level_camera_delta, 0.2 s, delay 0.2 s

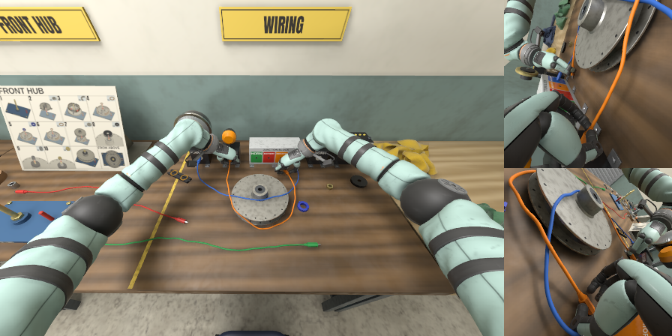R 128 462 442, -2 99 13, -99 0 -11, 10, tips 15 24 90, 14 56 91, 5 37 63. L -82 438 471, 1 93 37, -100 0 4, 0, tips 16 -32 90, 16 -44 92, 6 -37 53. Base. Head 0 31. Camera 466, 0 70 71, 100 0 0

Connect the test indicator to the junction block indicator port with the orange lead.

R501503501503498501502t501499500i500500500m500500500 L499500502500500500500t502483490i504517488m500500500 B500500500 E499500
